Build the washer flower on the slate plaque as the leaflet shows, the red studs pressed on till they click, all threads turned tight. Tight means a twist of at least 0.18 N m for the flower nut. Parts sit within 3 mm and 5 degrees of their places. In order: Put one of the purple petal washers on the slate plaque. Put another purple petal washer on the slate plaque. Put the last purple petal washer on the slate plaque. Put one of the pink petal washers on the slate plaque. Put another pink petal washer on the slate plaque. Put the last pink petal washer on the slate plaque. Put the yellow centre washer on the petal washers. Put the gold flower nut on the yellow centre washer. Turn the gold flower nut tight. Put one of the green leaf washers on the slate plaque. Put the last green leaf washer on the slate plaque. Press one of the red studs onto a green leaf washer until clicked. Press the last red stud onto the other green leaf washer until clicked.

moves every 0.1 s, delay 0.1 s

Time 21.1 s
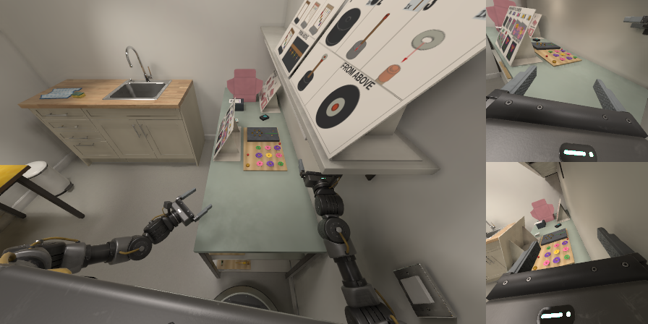C546 R577628375509507599599507491110e581643245 L453663351568507573573505432110e370614273 E508547

hold
E508500
E529500
E560500
E594500
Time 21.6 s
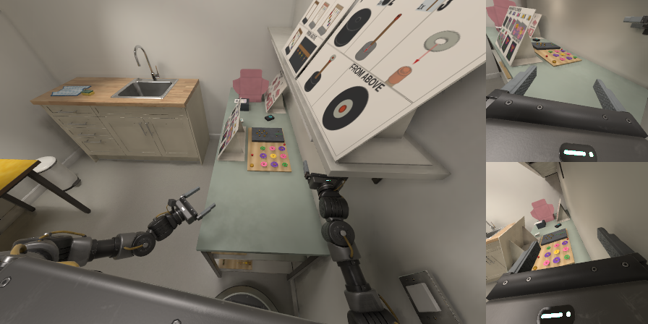C546 R586628370515507599599507485110e582643240 L460663354572507569569505427110e373614281 E511547

E623501
E644501
E653501
E651500
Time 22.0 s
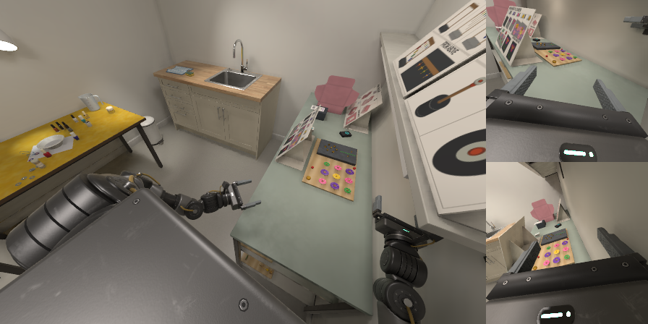C547 R642628310561507579579507439110e575643199 L525663357597507524524505403110e413613337 E541547

E637500
E614500
E582501
hold
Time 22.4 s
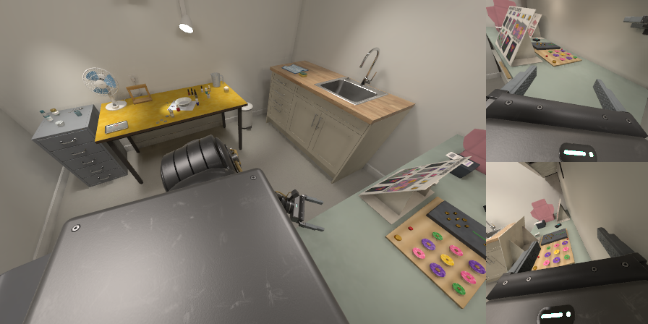C547 R662628220594507533533507406110e545643163 L589663324595507468468505405110e484613367 E573547

hold
hold
hold
hold
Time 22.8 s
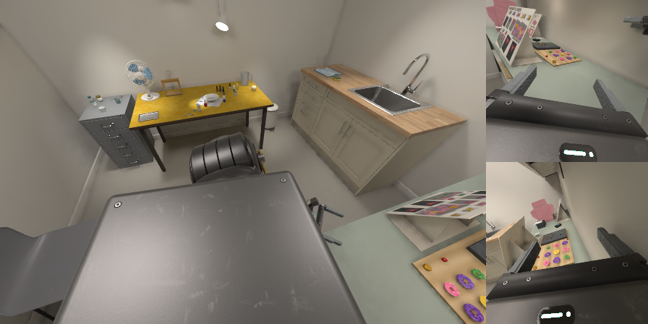C547 R659628202597507522522507403110e537642158 L599663313590507458457505410110e499613368 E580547

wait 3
B500500503
B500500509
B500500515
B500500520
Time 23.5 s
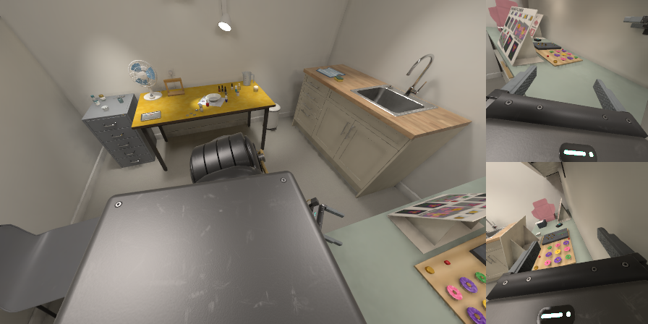C547 R659628202597507522522507403110e537643158 L599663313590507458457505410110e500613368 E580547

L499500501 B500500525
R500500501 B500500531
B500500536
B500500541
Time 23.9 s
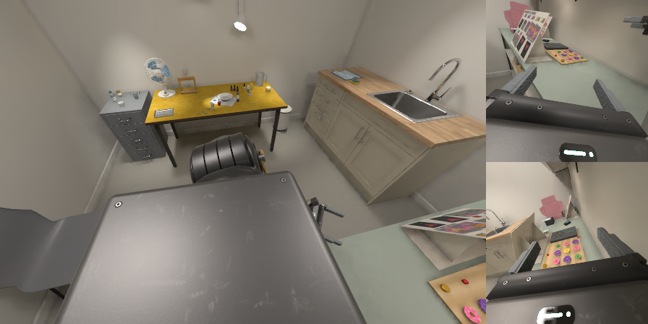C547 R659628202597507522522507403110e536642158 L599663313590507458457505410110e501613368 E580547

B500500545
R500500501 B500500550
B500500555
L499500501 B500500559
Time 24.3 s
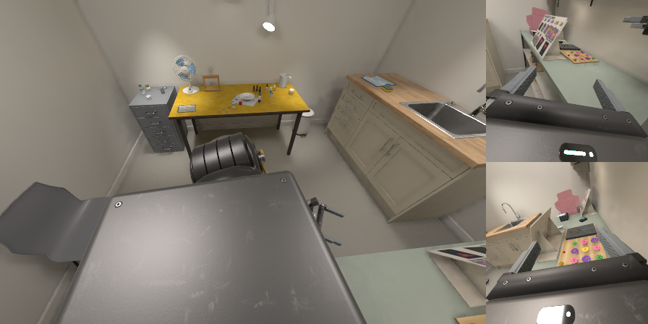C547 R659628202597507522522507403110e536642158 L599663313590507458457505410110e502613367 E580547

B500500564
B500500568
R499499501 B500500571
B500500574
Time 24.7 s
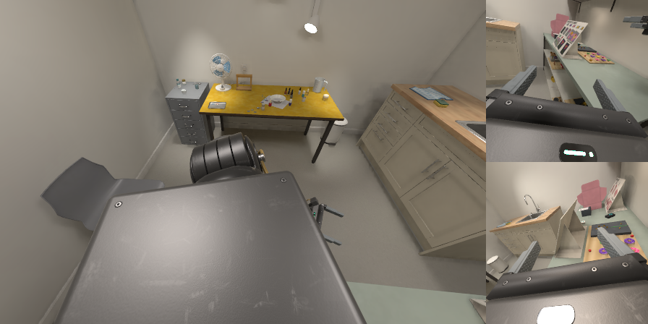C547 R659628202597507522522507403110e535642157 L599663313590507458457505410110e502613367 E580547

B500500577
R500500500 B500500579
B500500582
B500500585
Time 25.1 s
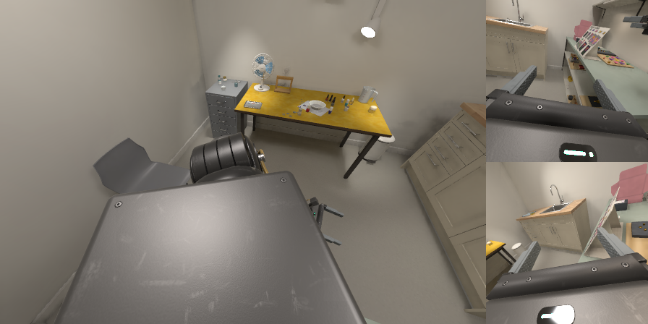C547 R659628202597507522522507403110e535643157 L599663313590507458457505410110e503613367 E580547

B500500586
B500500587
B500500589
B500500589
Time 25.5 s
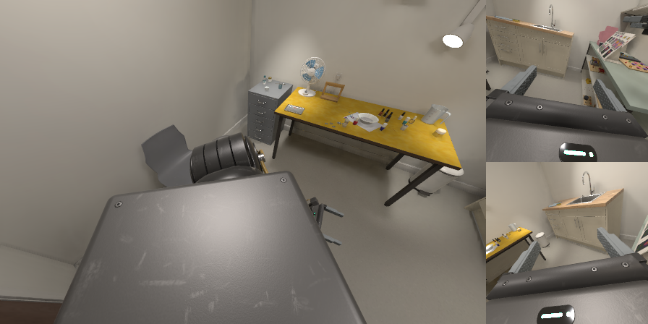C547 R659628203597507522522507403110e535642157 L599663313590507458457505410110e503613367 E580547

B500500589
B500500590
B500500588
B500500588
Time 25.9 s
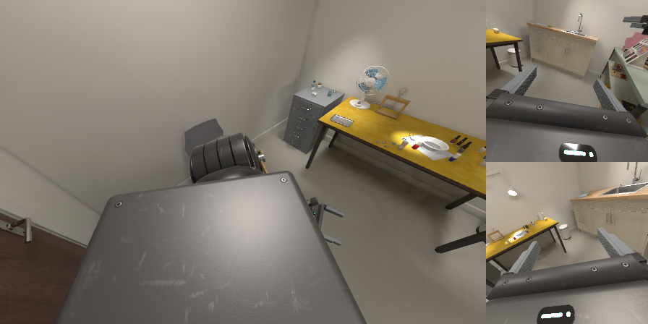C547 R659628202597507522522507403110e535642157 L599663313590507458457505410110e503613367 E580547

B500500588
B500500585
B500500585
B500500582
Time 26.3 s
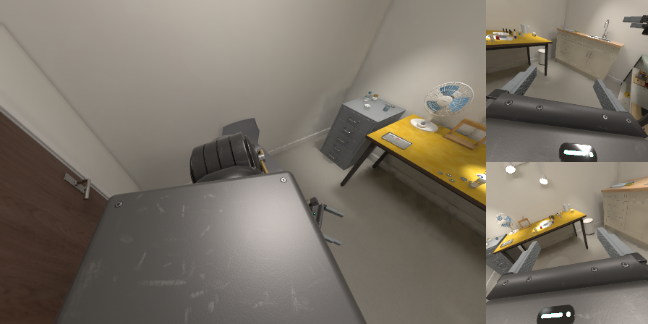C547 R659628202597507522522507403110e537642159 L599663313590507458457505410110e499613368 E580547

B500500580
B500500576
B500500573
B500500570
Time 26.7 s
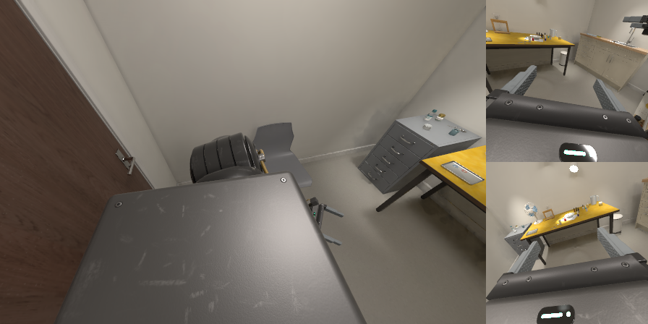C547 R659628202597507522522507403110e537643159 L599663313590507458457505410110e499613368 E580547

B500500567
B500500563
B500500559
R500500499 B500500555
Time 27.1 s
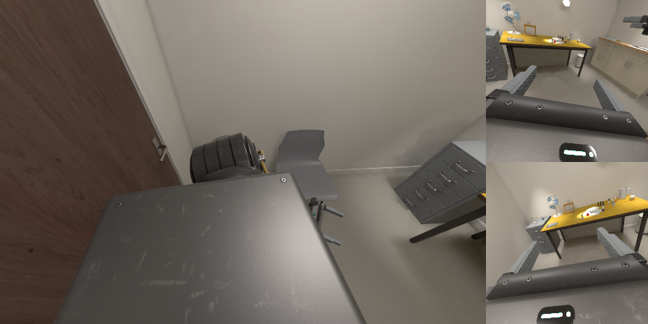C547 R659628202597507522522507403110e536643158 L599663313590507458457505410110e502613367 E580547

B500500550
B500500546
B500500541
R499500499 L501500499 B500500535
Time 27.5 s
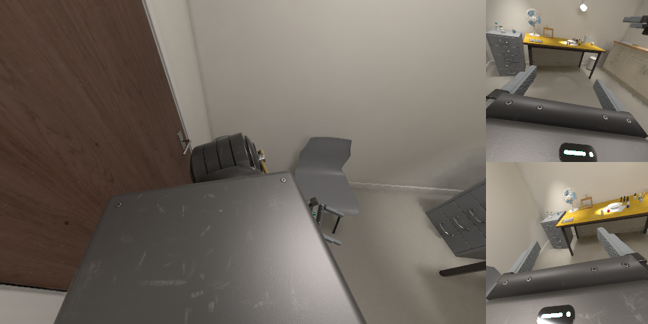C547 R659628202597507522522507403110e536642158 L599663313590507458457505410110e501613367 E580547

B500500531
B500500526
R500500499 B500500520
B500500513
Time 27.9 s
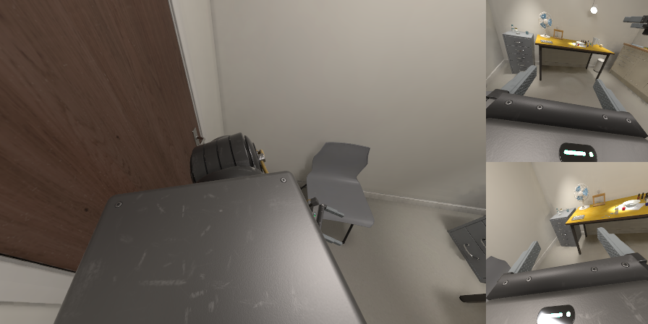C547 R659628202597507522522507403110e537643159 L599663313590507458457505410110e499613367 E580547

R500500498 L500499499 B500500508
hold
hold
hold
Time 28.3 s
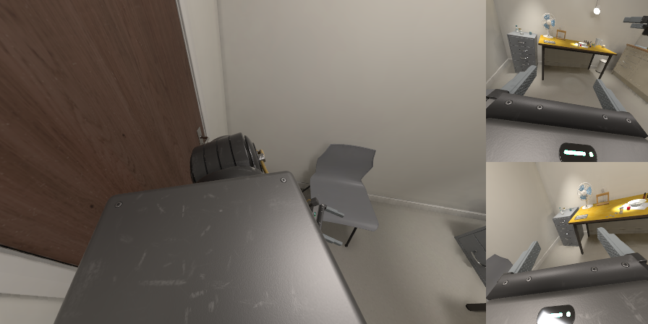C547 R659628202597507522522507403110e537642158 L599663313590507458457505410110e499613368 E580547

hold
E498499
E488499
E468499
E442499
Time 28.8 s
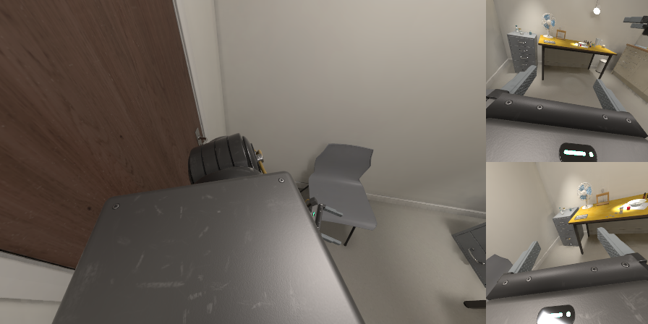C547 R660628205597507525524507403110e539643159 L597663315591507460460505409110e496613367 E579547

E414499
E388498
E365498
E347498
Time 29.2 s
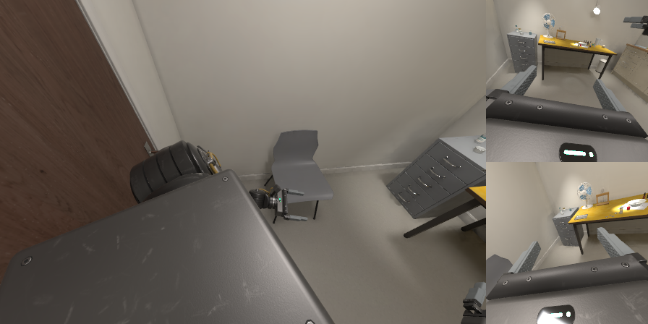C546 R656628276577507564563507423110e566643183 L552663349600507503502505400110e438613353 E553547

E333498
E324497
R500500500 E320497
E322497
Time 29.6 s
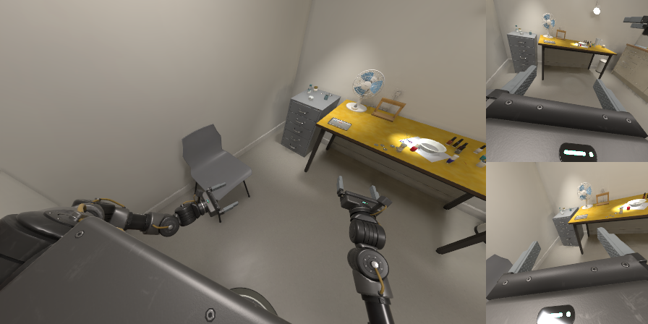C546 R600628359525507597596507475110e582643231 L473663357579507561561505421110e379614294 E517546

E329497
E342498
E360498
E382498
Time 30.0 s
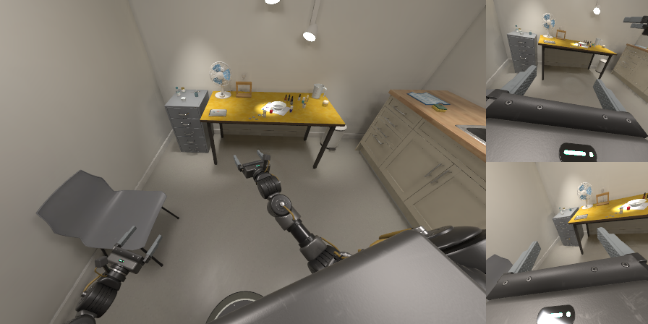C545 R491629394455507589589507544110e562643286 L397663309520507598598505480110e368614199 E476545

E408498
E436499
hold
hold
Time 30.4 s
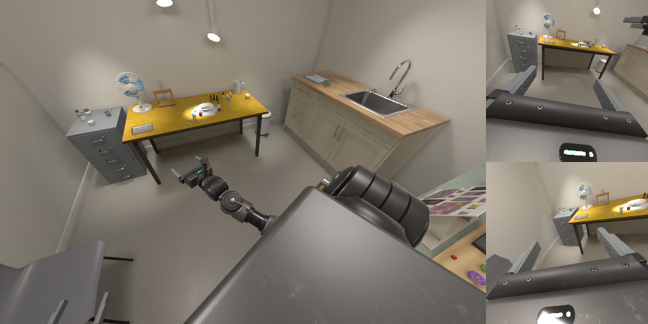C545 R430629378425507565566507575110e537643305 L375663264481507598598505519110e390614151 E454545

hold
hold
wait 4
R499499499500499500500
R497497497500498500500e502498507
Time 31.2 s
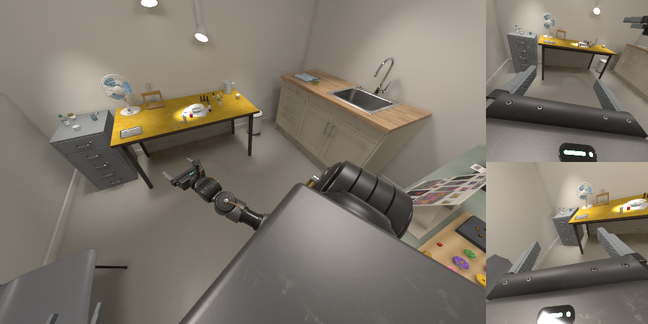C545 R425629376423507563563507577110e534643306 L374663260478507597597505522110e393614147 E452545

R494495495500496501500e504497513
R491493493500494501500e507495519
R489493490500492501500e509492525
R488493487500490500500e511489532
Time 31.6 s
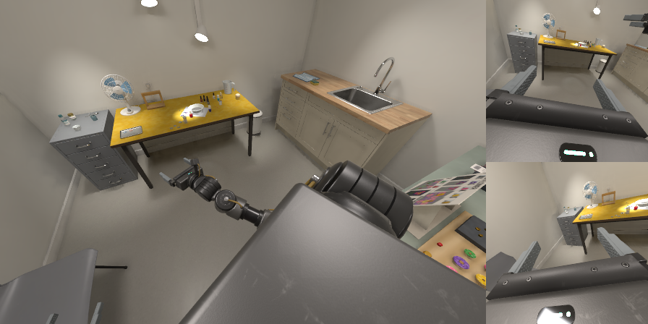C545 R422627373419506558558507581110e536642311 L374663260478507597597505522110e393614147 E452545

R490497485499489499500e514486536
R492501484498488498500e517482541
R496507484497488496500e519477544
R502513486496488494500e522472547
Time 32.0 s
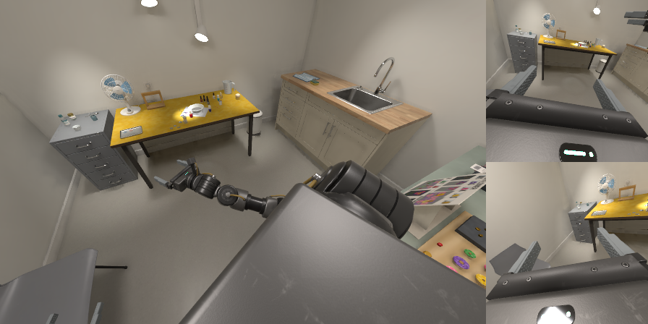C545 R418626367411508545546508589110e541637324 L374663260478507597597505522110e393614147 E452545

R510521489495489491500e525466549
R519529494493490489500e528461548
R530535500492493486500e530456546
R543540508491496484500e533451544
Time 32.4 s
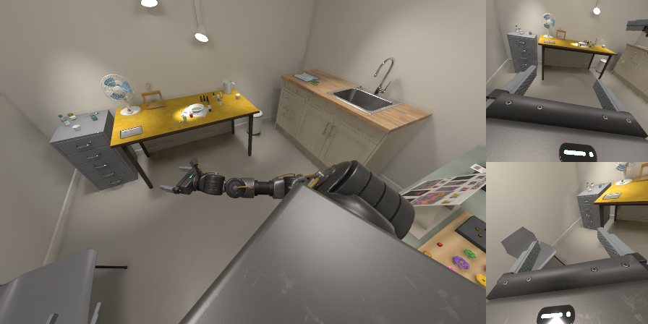C545 R423635364408523531534510593110e550625342 L374664260478507597597505522110e393614147 E452545

R556543517490500482500e536447539
R569545526489504481500e538443533
R582543532488509480500e540440527
R594538537488514480500e541440520
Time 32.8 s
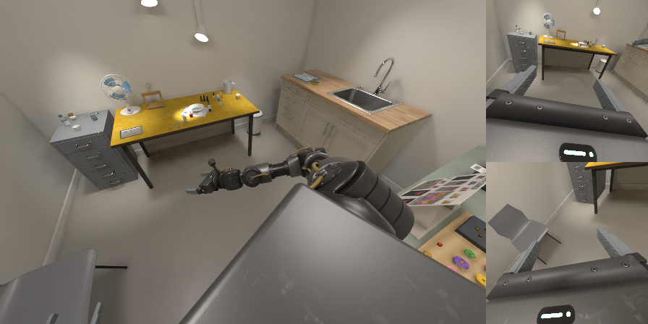C545 R446652371417548528539514591110e564605358 L374664260478507597597505522110e393614147 E452545

R604532539489518481500e542441512
R613526539489521482500e542441505
R619519536490524483500e542442498
R621511531491527485500e540446492
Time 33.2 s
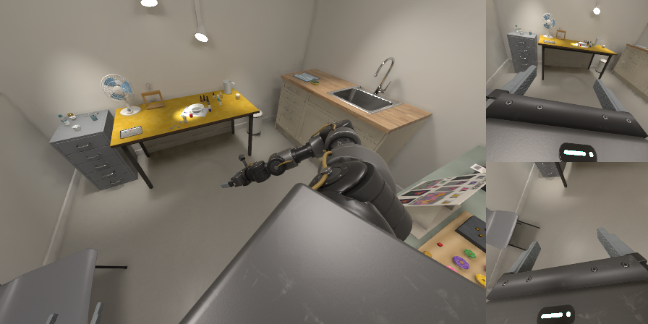C545 R488664386440571537564515576110e581581363 L374663260478507597597505522110e393614147 E452545

R621505523492528487500e539450486
R617499514493529489500
R612496506494529490500
R601493499495527492500e530466477 L500500499e500500500
